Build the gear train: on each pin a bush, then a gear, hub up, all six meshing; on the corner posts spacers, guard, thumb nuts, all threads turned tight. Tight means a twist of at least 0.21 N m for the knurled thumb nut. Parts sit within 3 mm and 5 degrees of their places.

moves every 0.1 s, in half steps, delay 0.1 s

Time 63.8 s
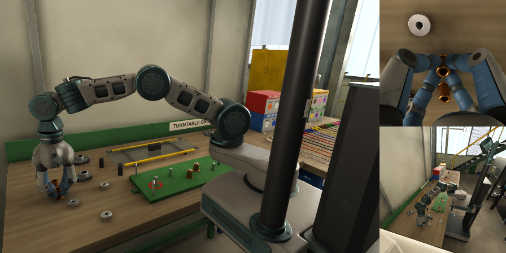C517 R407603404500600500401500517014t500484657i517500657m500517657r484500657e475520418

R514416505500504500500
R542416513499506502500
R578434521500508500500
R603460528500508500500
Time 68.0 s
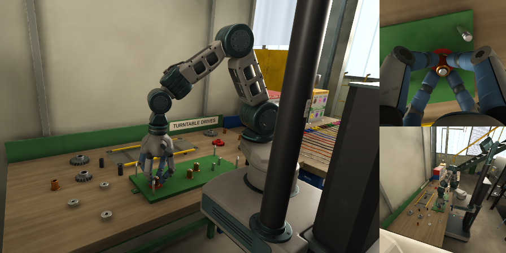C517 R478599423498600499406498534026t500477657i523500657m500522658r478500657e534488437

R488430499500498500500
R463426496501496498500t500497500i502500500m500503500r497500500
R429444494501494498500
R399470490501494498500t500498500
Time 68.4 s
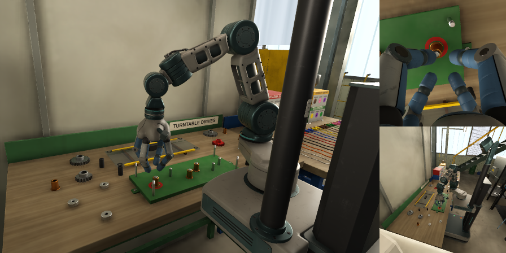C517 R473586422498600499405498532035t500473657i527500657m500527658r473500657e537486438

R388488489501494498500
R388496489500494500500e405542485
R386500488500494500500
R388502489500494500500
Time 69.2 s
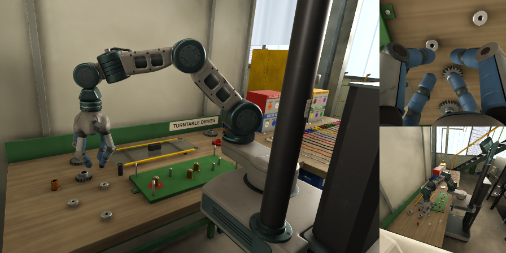C517 R427583418500600500403500523038t500472657i528500657m500529658r472500657e499501431

R388508489500492503500
R395520490500492500500
R406538490500494500500
R431548493
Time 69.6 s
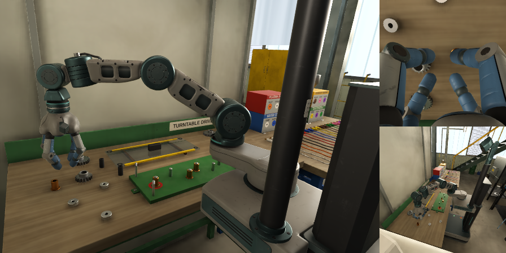C517 R405586416501600499402501518038t500472657i528500657m500529658r472500657e478513424

R463542496500498503500
R488528499
R497514500
hold
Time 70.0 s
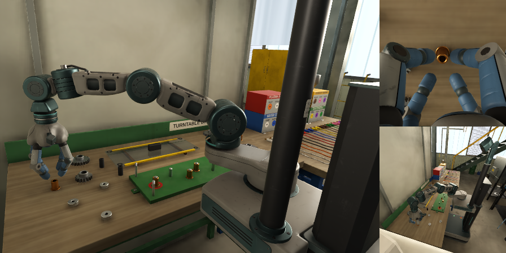C517 R398594415500600500401501517038t500472657i528500657m500529658r472500657e469523421

R500500500
hold
Rt500505500i495500500m500494500r505500500
R500510500
R502522501502500501500t500505500m500494500
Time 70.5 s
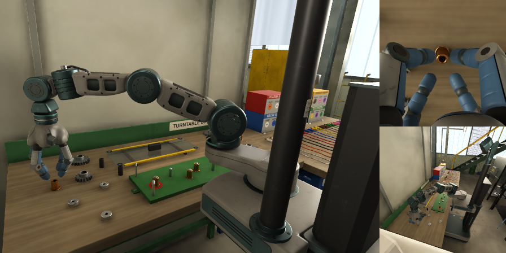C517 R398594415500600500401500517037t500472657i528500657m500528658r473500657e469523421

R500534503t500502499i497500499m500496498r503500499
R500540503t500506498i492500497m500491496r509500497
R500536500t500502499i497500499m500495498r504500499e498520503
R501526498t500506498i491500496m500491496r509500496
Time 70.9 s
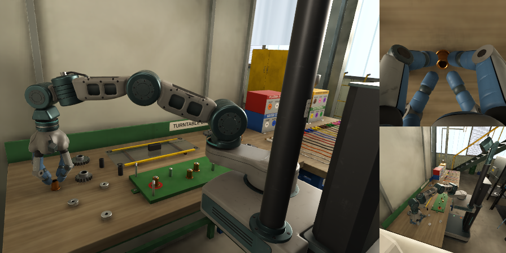C517 R398600415500600500401500517024t500478657i522500657m500521656r478500657e469525421

R502512501t500508496i488500494m500487494r512500494
Rt500498502i503500502m500505503r496500502
R500502500t500496502i505500503m500508503r494500503
Rt500497501i503500502m500504502r496500502
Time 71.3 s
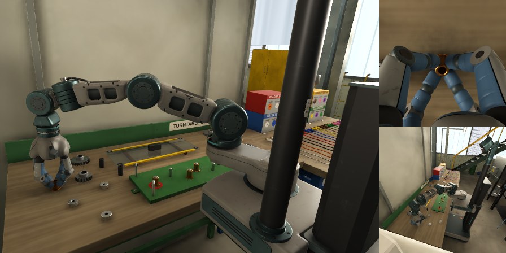C517 R398603415500600500401499517016t500481656i518500655m500516655r483500655e469527421

Rt500505498i493500497m500493497r507500497
Rt500510496i485500493m500483493r516500493
Rt500503501i497500501m500498501r503500501
Rt500499501i501500501m500502501r499500501
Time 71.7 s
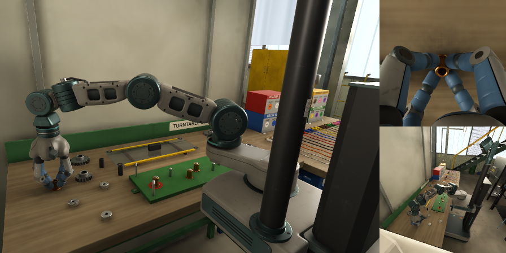C517 R398604415500600500401500517015t500482656i517500656m500516655r483500656e469527421

Rt500503498i494500497m500495497r506500497
Rt500508495i486500492m500487492r514500492
Rt500509494i485500491m500485491r515500491
Ri486500492m500487493
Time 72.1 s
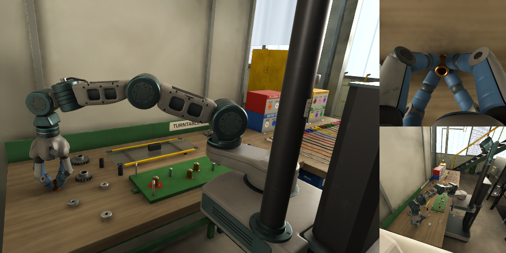C517 R398604415500600500401500517015t500482656i517500656m500516655r483500656e469527421

Rt500508496m500488494
hold
hold
R500486500
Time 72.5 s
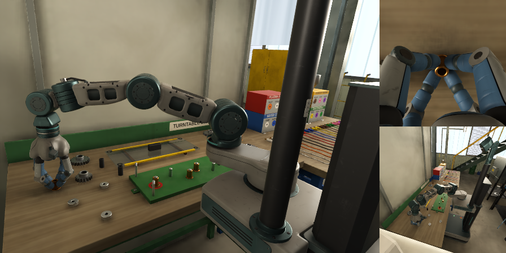C517 R398604415500600500401500517014t500482655i517500655m500515655r483500655e469527421

R502468501
R504438501
R512416504
R539416510
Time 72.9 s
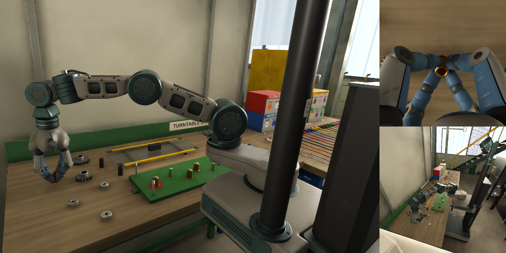C517 R398595415499600500401499517014t500482655i517500655m500515655r483500655e470524421

R572434519
R596458526
R607480529e597438543
R610494528e601446541
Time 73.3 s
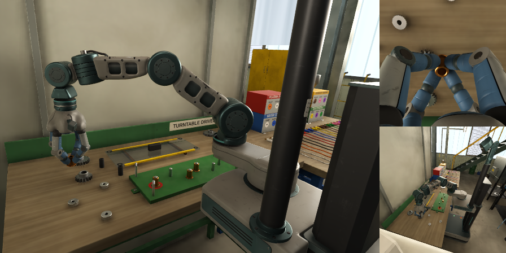C517 R413583419499600501401499517014t500482655i517500655m500515655r483500655e483510426

R613498528e598454537
R613498528e599452533
R611498529
R610498528
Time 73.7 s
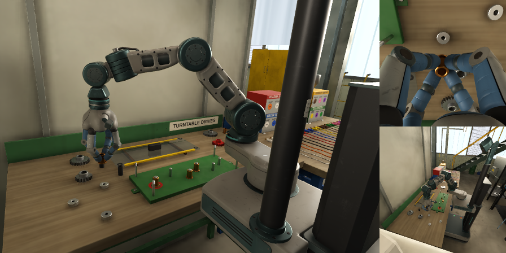C517 R436582425499600501401499517014t500482655i517500655m500515655r483500655e503499434

R610498528
R611498527501500498500
R610498528
R610498528
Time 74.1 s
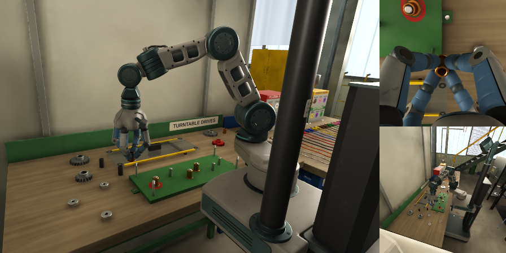C517 R459582431499600501401498517014t500482655i517500655m500515655r483500655e524491439

R609498530
R605498528
R595498525
R571498518
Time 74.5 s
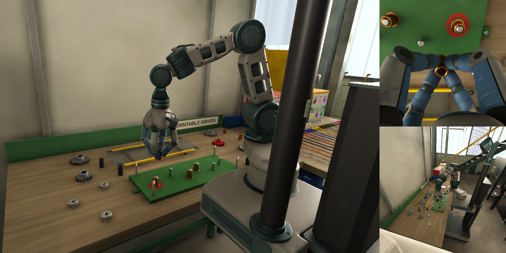C517 R481582437498600501401498517014t500482655i517500655m500515655r483500655e544484442

R544498511
R519500504
R506500502i486499493r514499493
Ri486499493r514499493
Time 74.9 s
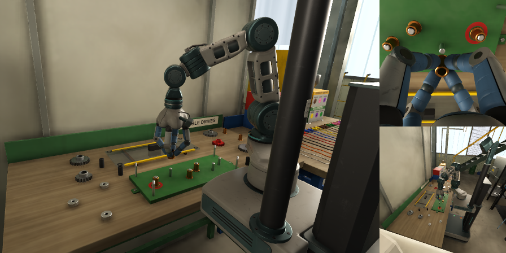C517 R489582439499600501401499517014t500482655i517500655m500515655r483500655e553482443

Ri486499493r514499493
Ri486499492m500489494r514499492
R500506500i486499492r514499492
R500516500i486499492r514499492
R500530500499500502500i486498493r514498493
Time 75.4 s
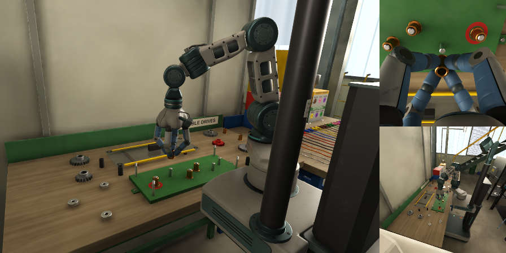C517 R489582439499600501401499517014t500482655i517500655m500515655r483500655e553482443

R497544500497500500500i486498493r514498493
R499546502i486498493r514498493
R499536502i486498492r514498492
R500532500i486498492r514498492
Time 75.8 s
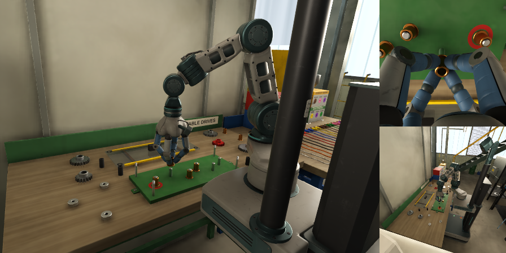C517 R489590439499600500401499517014t500482655i517500655m500515655r483500656e549484443

R501536498i486498492r514498492e483516496
R500538500i486498493r514498493
R500532500i486498493r514498493
R500522500i486498493r514498493
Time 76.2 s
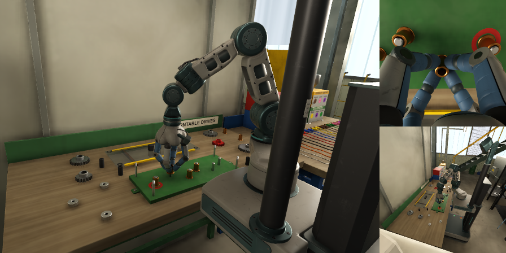C517 R489597439499600500401499517014t500482655i517500655m500515655r483500655e545486442

Rt500507497i486498492r514498492
R500502500i486498492r514498492
Ri486498492r514498492
Ri486498493m500489495r514498493
